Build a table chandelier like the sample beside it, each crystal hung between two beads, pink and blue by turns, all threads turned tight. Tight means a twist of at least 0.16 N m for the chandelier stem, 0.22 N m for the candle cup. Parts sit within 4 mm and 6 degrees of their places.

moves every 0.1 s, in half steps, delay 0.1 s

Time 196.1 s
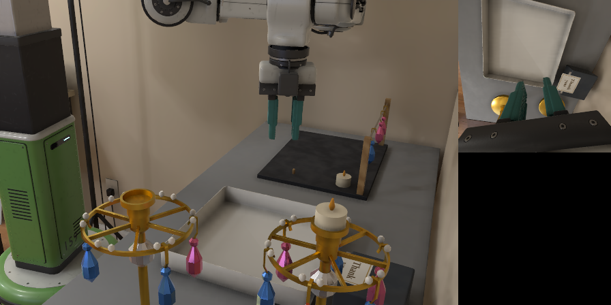C522 R528573451500600499600500495030e560523524

R563508593502506499500e487506616
R563508595500506500500e478502617
R563508595500506500500
R562508594502508499500
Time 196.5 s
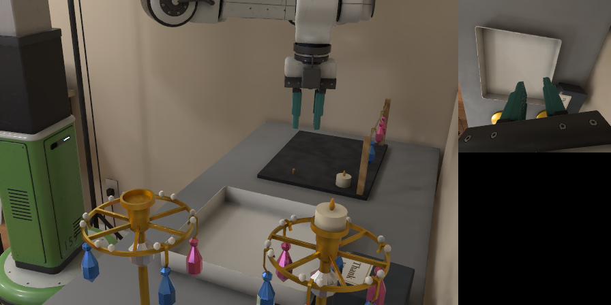C522 R541575471500600499599500490030e557525549

R562506594502508499500
R564508594500506500500
R564508594500506500500
R562508594500506500500
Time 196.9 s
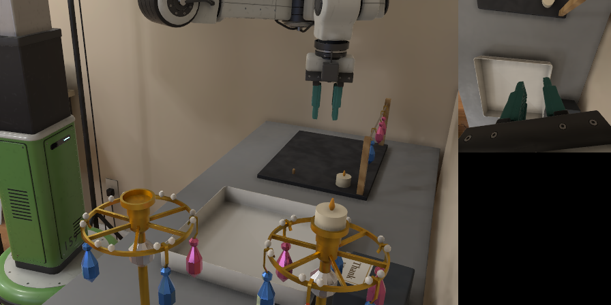C522 R555576491500600500599500485030e548527571

R562508594502508499500e452522565
R563508593502508499500e452524560
R563508593500506500500e456510551
R563508595500506500500
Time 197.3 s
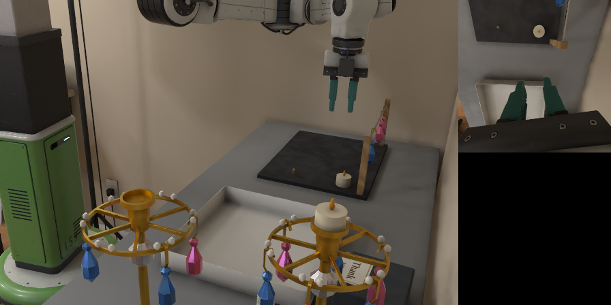C522 R568578511500600500598500479030e538531585

R563508595502508499500
R562508594502508499500
R562508594500506500500e472490528
R562508594500506500500e479498519
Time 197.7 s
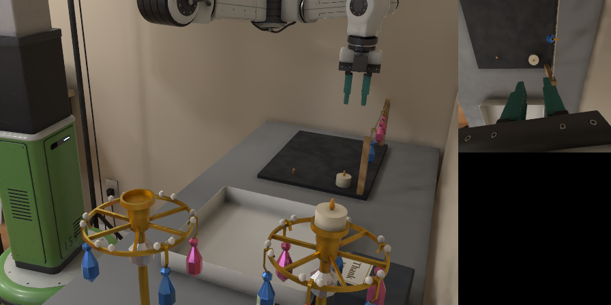C522 R581580531500600500597500474030e530532594

R563508593502508499500e485508511
R563508593501508497500e489504509
R563508593501506497500
R562508594502506499500
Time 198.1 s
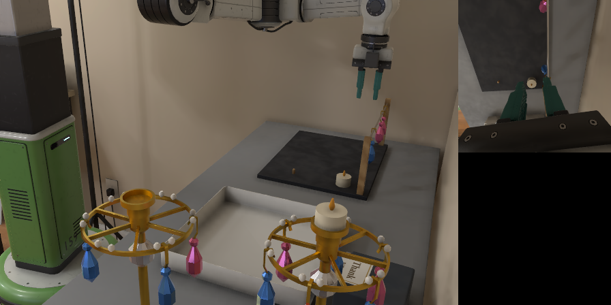C522 R594582551500600500595500469030e526532597

R563508593500508500500
R563506593499508498500
R563508593501506497500
R563508593502506499500
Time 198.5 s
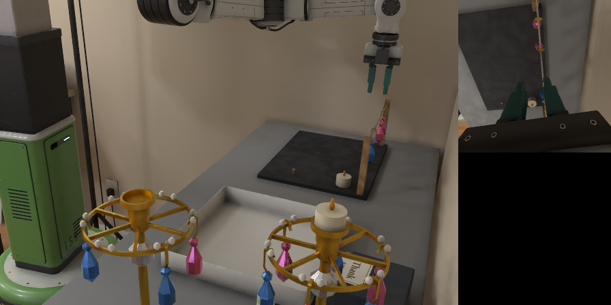C522 R607584571500600499594500465030e528531595

R565510592502508499500
R554530577502508499500e544506453
R535566549502506499500
R518572522502504499500
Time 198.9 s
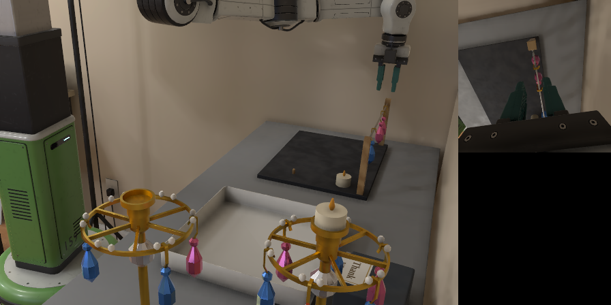C522 R619589589499600500592500460030e536530588

R508538507
R503508498501502497500
hold
R501500497500500500500
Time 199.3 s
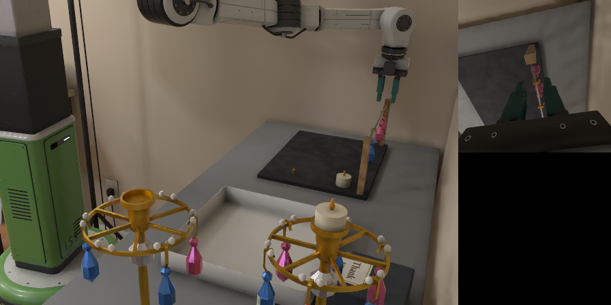C522 R621596591500600500591500458030e538534584

hold
hold
R499508498
R499516498
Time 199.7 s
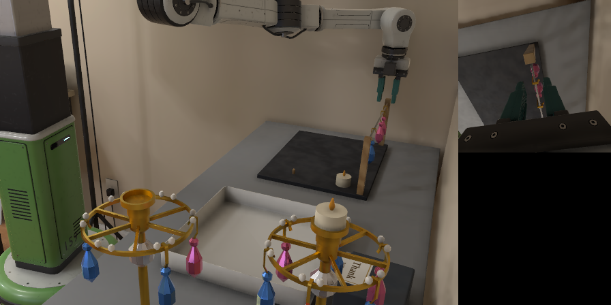C522 R621597591500600500591500458030e538534584

R501522497e502504492
R501520497
R501514497
hold
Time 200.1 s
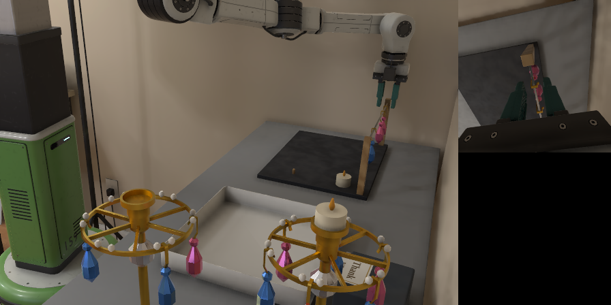C522 R621601590500600500591500458030e539535583

R500498500
R498498501500500500494
hold
R500498500
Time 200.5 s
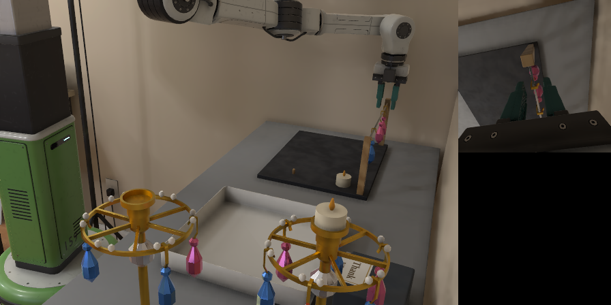C522 R621601590500600500591500458030e539535583

hold
R500498500500500500494
hold
R500500500500500500494
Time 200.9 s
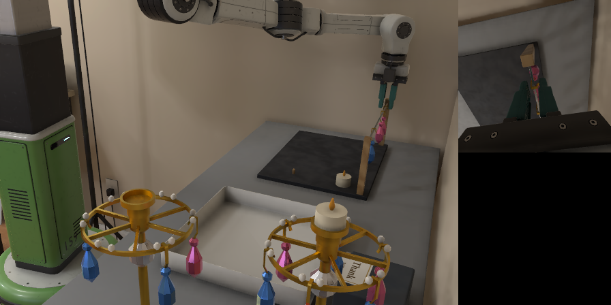C522 R621601590500600500591500458018e539535582

hold
R499500498500500500496
hold
R498498501500500500496
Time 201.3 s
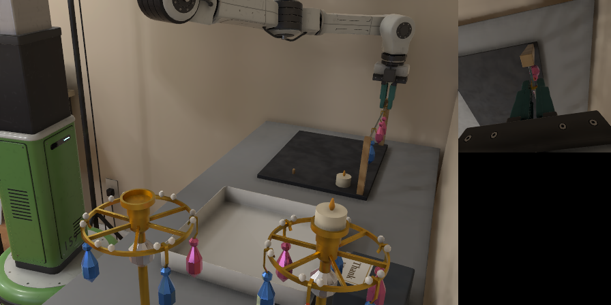C522 R621601590500600500591500458011e539535582

R500492500
R500484500
R500480500
R498482501
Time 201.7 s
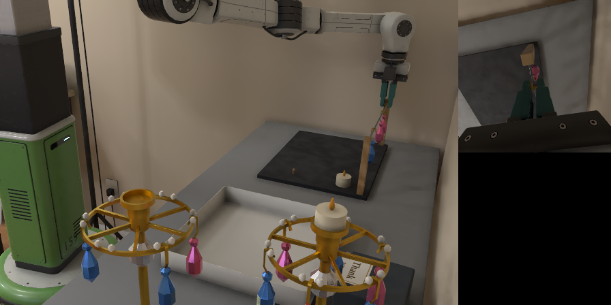C522 R621599590500600500591500458011e539535583

R500488500
R500494500
hold
hold
R475490512
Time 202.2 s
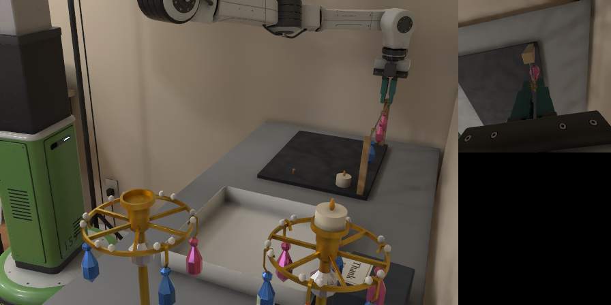C522 R621597590500600500591500458011e539534583

R450482518
R426476497499502498500
R418476460500506500500e425512567
R415482434499506503500
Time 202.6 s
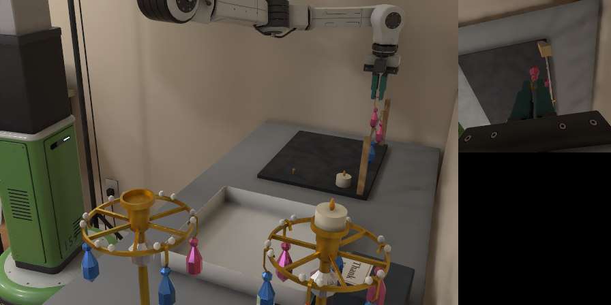C522 R612594591501600500591499458011e529536593

R418488418499506503500
R421492412498508501500
R423492411498508501500e464518518
R423494411499508503500e473514513
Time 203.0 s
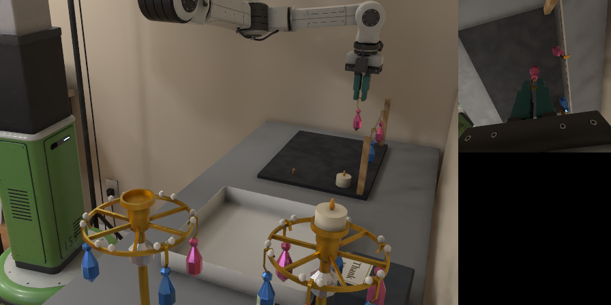C522 R595591576501600501589499453011e516540602

R421494409499508503500e482516506
R421492409498506501500e486512504
R423492411498506501500e494490506
R423492411498508501500e502484503
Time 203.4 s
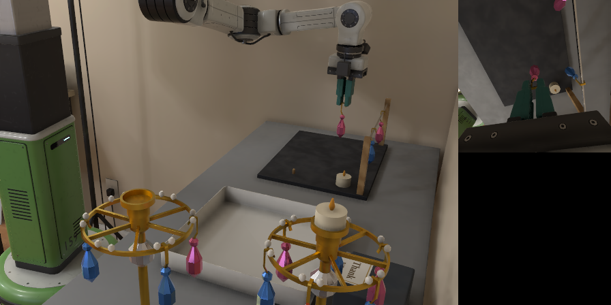C522 R579590557501600501586500449011e511542604

R421492409499508503500e511496496
R421492409499508503500e522490490
R423494411498508501500e528476488
R423492411498508501500e536484482
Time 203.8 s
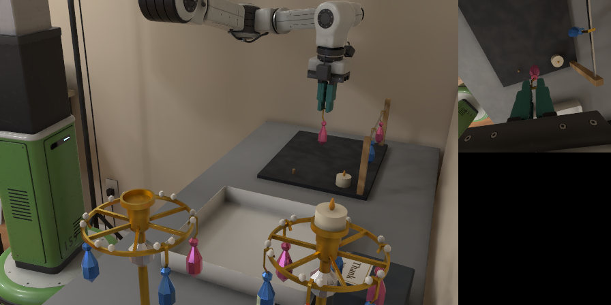C522 R562588539500600500583500444011e513540604

R423492411498508501500e543500470
R423492411500506500500e553506460
R423492411500506500500e567478452
R423492411499508503500e576474440
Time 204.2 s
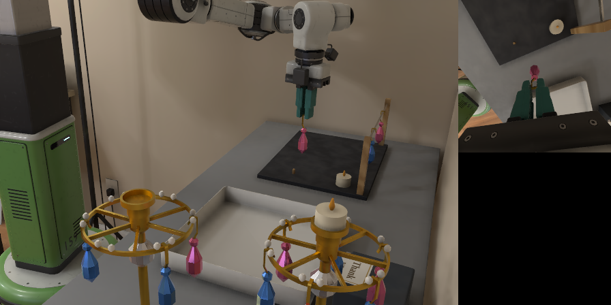C522 R546587520501600500580499440011e522538599

R424492413499508503500e578488424
R424492413500508500500
R423492411500508500500
R421492412498506501500e580482379
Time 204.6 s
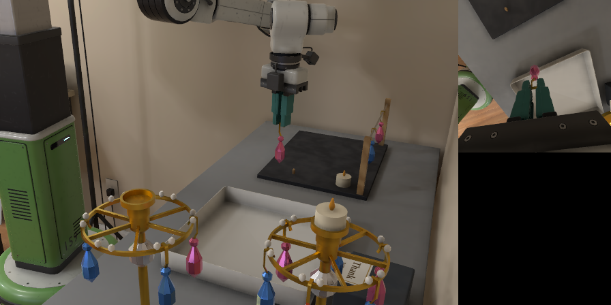C522 R530585502501600500577500436011e538535583

R422494414498506501500e574470364
R424492413500508500500e565488353
R424492413500508500500e549506342
R424492413498506501500e530504337
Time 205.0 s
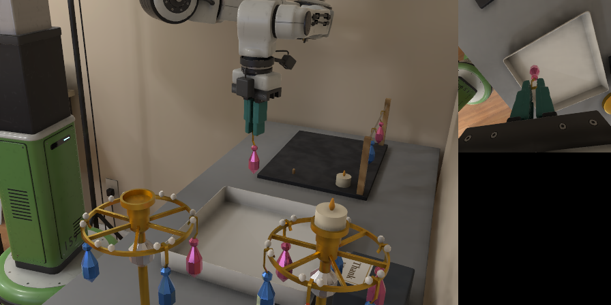C522 R514584483501600500573500432011e554533555

R422492414498506501500
R423492411500508500500
R421492412500508500500
R422492414500508500500
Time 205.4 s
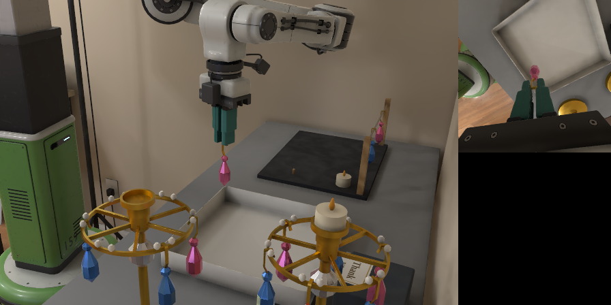C522 R497582465501600500570500428011e558533519

R422492414498508501500
R424492413498506501500e457490375
R424492413498506501500
R424492413500508500500
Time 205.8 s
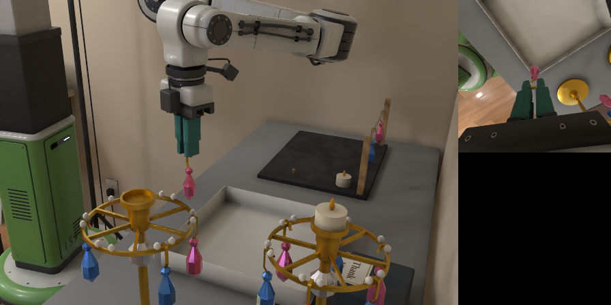C522 R481581446500600500566500425011e551533489

R422494414500508500500
R424492413498508501500
R428492412498508501500e431484418
R447494408498506501500e437480432
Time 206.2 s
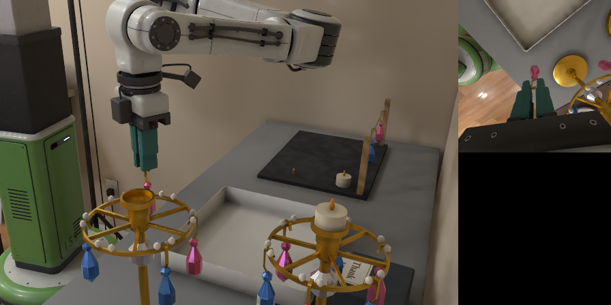C522 R465579428500600501562500421011e537531466

R468494410498506501500
R489496442
R499498478
hold
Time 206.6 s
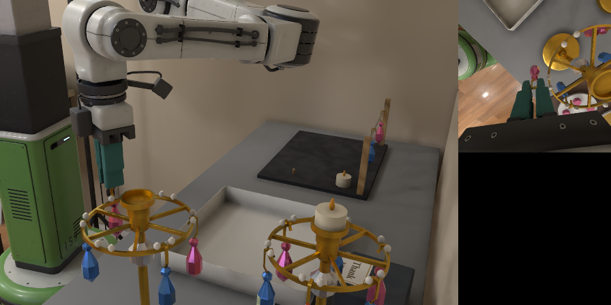C522 R457578411500600501558501419011e526528455

hold
R508500490500502500500
R515502482
R517502478
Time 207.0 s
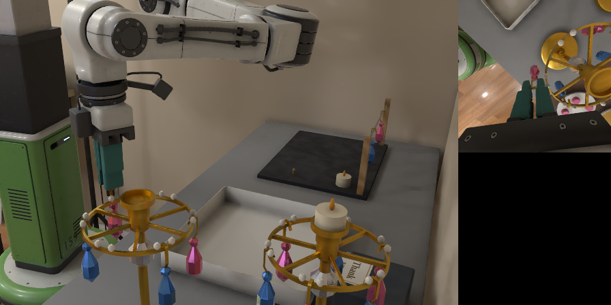C522 R457578410500600500558500418011e526528455

R515502482499500498500
R509508488
R502516496
R500520500
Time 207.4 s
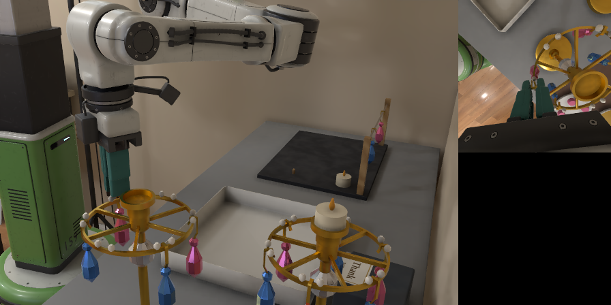C522 R460579406500600500558499418011e526528455

R500518500
R500510500
R500504500
R500500500
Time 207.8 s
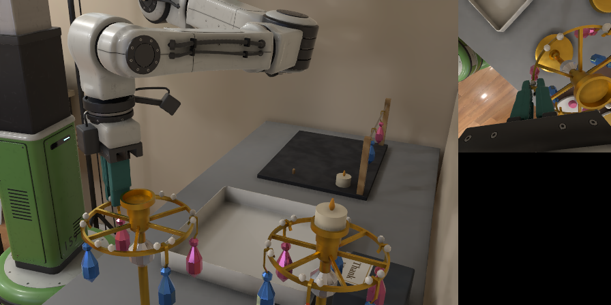C522 R460583406500600500558499418011e526530456

hold
R500500500500502500515
hold
R500500500500500500500
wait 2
